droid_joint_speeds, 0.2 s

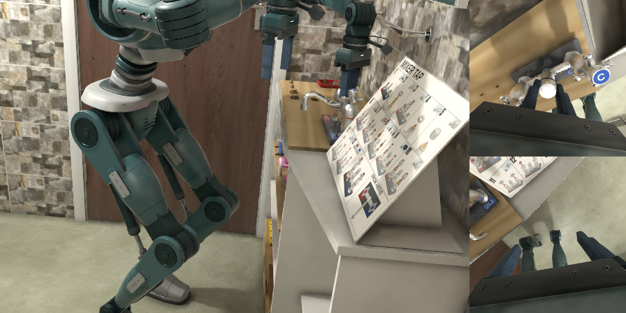R joints 90 37 -71 112 -83 107 -104, 398 -125 968, 0 0 -100, 0 -100 0, 110. L joints 98 34 -103 88 97 -82 33, 512 163 870, 0 0 -100, -33 -94 0, 31. Torso joints 306. Base. Camera 751 -1166 1204, -36 85 -38, 91 41 7

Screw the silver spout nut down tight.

[0.00, 0.00, 0.00, 0.00, 0.00, 0.00, 0.00, 0.00, -0.08, 0.04, 0.12, 0.04, -0.09, -0.03, -2.07, 0.81, 0.000, 0.000, 0.000, 0.00]
